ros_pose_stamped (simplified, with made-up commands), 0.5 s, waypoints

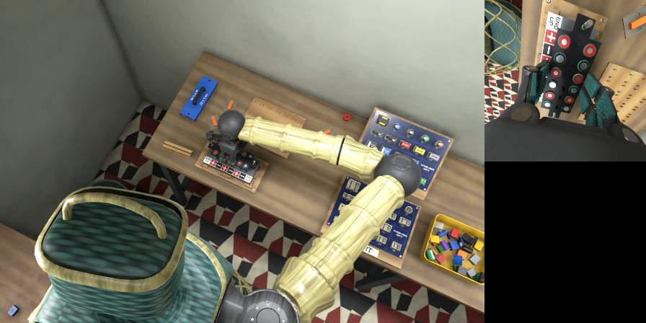R 566 35 890, 0 0 -100, 100 -10 0, 62. Base. Camera 64 -168 2269, 33 11 -94, 34 -94 1
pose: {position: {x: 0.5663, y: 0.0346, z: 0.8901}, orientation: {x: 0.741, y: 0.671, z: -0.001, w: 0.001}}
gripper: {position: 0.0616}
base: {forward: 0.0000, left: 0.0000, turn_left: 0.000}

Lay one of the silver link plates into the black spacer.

pose: {position: {x: 0.5661, y: 0.0347, z: 0.8990}, orientation: {x: 0.747, y: 0.665, z: -0.001, w: 0.001}}
gripper: {position: 0.0718}
